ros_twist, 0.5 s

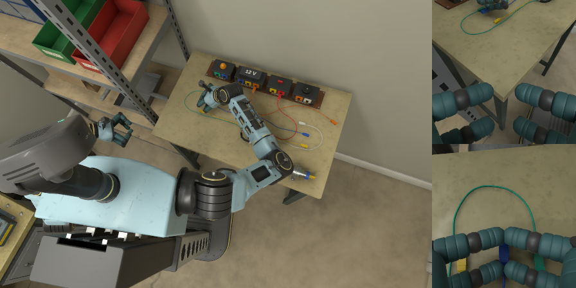R 508 -87 24, 25 62 -75, 93 -37 0, 0, tips 19 -6 108, 19 7 109, -19 8 109, -19 -8 109. L 319 165 92, 34 -74 -57, -91 -42 0, 17, tips 19 17 109, 19 -17 109, -19 -17 109, -19 17 109. Base. Camera 17 -329 983, 29 16 -94, 13 -98 -13

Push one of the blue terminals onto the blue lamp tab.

right_twist: {linear: {x: 0.036, y: -0.044, z: 0.021}, angular: {x: 0.00, y: 0.00, z: -1.10}}
right_gripper: {position: 0.000}
right_thumb: {thumb_x: 0.000, thumb_y: 0.000, thumb_z: 0.000}
right_index: {index_x: 0.000, index_y: 0.000, index_z: 0.000}
right_middle: {middle_x: 0.000, middle_y: 0.000, middle_z: 0.000}
right_ring: {ring_x: 0.000, ring_y: 0.000, ring_z: 0.000}
left_twist: {linear: {x: 0.000, y: 0.000, z: 0.000}, angular: {x: 0.00, y: 0.00, z: 0.00}}
left_gripper: {position: 0.017}
left_thumb: {thumb_x: 0.000, thumb_y: 0.000, thumb_z: 0.000}
left_index: {index_x: 0.000, index_y: 0.000, index_z: 0.000}
left_middle: {middle_x: 0.000, middle_y: 0.000, middle_z: 0.000}
left_ring: {ring_x: 0.000, ring_y: 0.000, ring_z: 0.000}
cmd_vel: {linear: {x: 0.000, y: 0.000}, angular: {z: 0.000}}
